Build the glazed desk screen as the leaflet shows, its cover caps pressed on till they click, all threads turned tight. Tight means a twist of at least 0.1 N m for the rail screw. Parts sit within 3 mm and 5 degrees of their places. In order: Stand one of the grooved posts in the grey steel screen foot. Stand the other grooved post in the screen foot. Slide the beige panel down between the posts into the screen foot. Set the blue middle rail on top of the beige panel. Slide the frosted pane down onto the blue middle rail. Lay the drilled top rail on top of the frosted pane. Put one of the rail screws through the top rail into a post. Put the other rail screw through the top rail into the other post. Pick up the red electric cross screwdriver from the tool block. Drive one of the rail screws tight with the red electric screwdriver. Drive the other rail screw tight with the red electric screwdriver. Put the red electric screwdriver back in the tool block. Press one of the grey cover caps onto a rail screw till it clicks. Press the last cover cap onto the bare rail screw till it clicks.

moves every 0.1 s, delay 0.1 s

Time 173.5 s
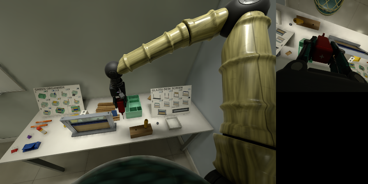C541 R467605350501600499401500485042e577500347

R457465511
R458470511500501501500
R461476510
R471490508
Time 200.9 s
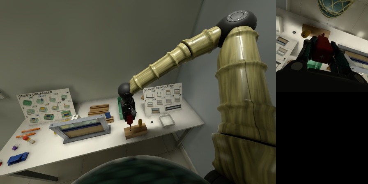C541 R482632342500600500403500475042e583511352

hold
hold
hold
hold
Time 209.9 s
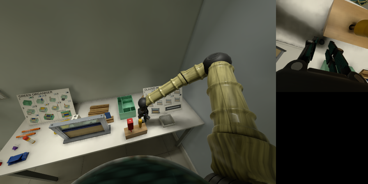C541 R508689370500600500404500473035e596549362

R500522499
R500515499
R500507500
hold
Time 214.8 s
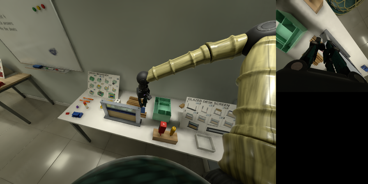C541 R506631369500600500403500476020e611517343

R502500499
hold
hold
R500499500
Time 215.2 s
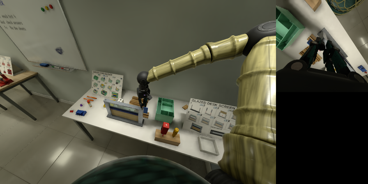C541 R506631369500600500403500476020e609517344

hold
hold
hold
R496494500500501500500
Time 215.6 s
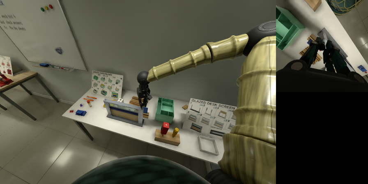C541 R506631369500600500403500476020e610517344

R492490501500502500500
R493492501500502499500
R497497500
hold
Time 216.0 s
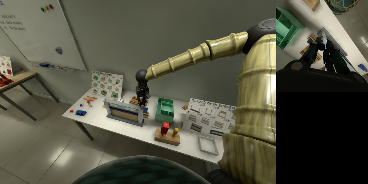C541 R504628370500600500402500478020e608516344

hold
hold
hold
hold
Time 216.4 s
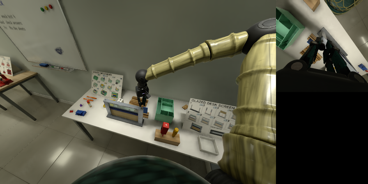C541 R504628370500600500402500478020e608516344

hold
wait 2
R499500500
R498500500
hold
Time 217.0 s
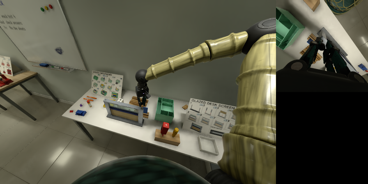C541 R504628370500600500402500478020e608516344

hold
hold
R500508500
R500516500
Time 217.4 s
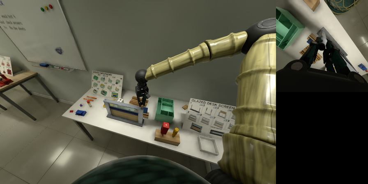C541 R504628370500600500402500478020e607516345

R500521500
R501522500500500501500
R500517500
R500511499
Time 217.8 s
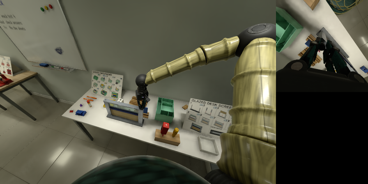C541 R504637370500600500402500478020e606519347

R500507499
R500505500
R500503500
hold
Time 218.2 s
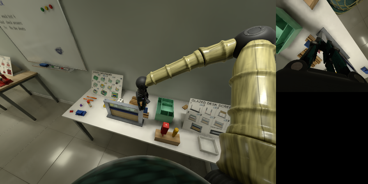C541 R504640370500600500402500478020e605521349

hold
R499502500
R499504500
R499505500
R499506501
R499504501
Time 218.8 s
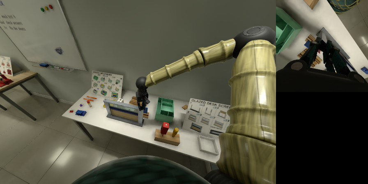C541 R504641370500600500402500478020e605521349

R499502500
R499499500
R499497500
R499496500
hold
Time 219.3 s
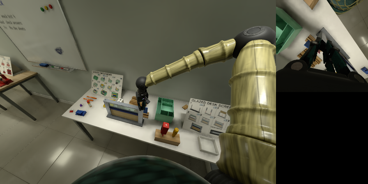C541 R504640370500600500402500478019e605521349

hold
R499496500500500500516
hold
hold
